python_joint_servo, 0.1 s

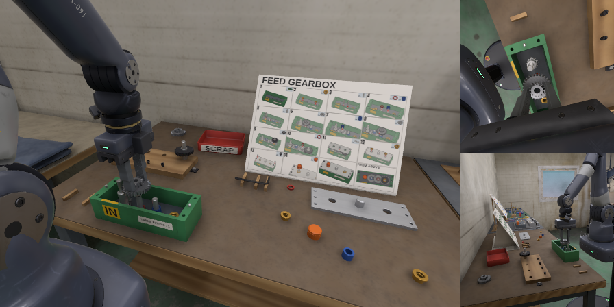R joints -7 15 124 0 41 96, 320 31 99, 0 0 -100, 100 1 0, 30. Torso joints 542. Base. Camera -19 -273 394, 85 24 -48, 28 -96 2
arm.servo_j([-0.118, 0.258, 2.170, -0.002, 0.710, 1.684])
arm.gripper.move(0.030)
torso.move(0.542)
base.move(0.000, 0.000, 0.000)

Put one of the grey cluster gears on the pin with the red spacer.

arm.servo_j([-0.121, 0.290, 2.178, -0.002, 0.670, 1.632])
arm.gripper.move(0.001)
